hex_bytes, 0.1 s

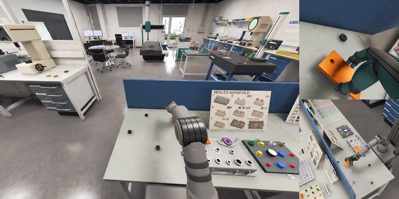R 231 604 544, 0 100 0, 90 0 43, 46, tips 13 9 104, 20 68 105, 5 68 105. Base. Camera 638, 0 59 81, 100 0 0

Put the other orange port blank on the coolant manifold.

6D785777E80A8096F89C87FA7D980D800812806804812808800800800
